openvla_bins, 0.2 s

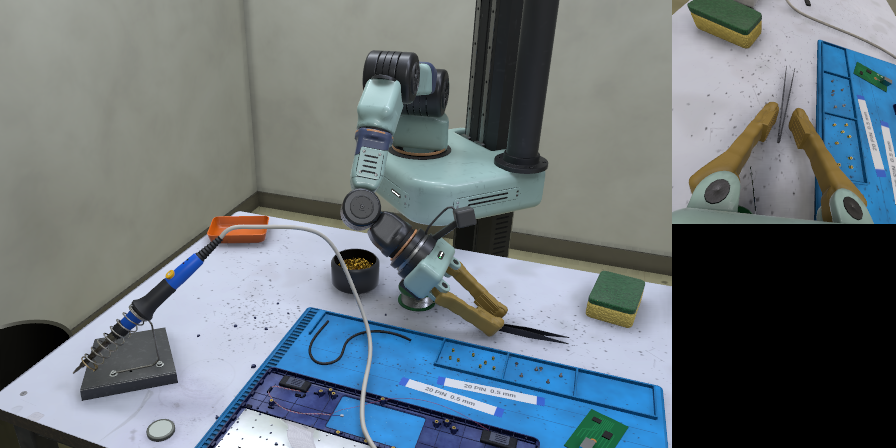R 206 123 809, 77 63 -5, -38 41 -83, 16. Camera 486, -1 -90 -44

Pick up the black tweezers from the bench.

128 128 128 128 128 128 0
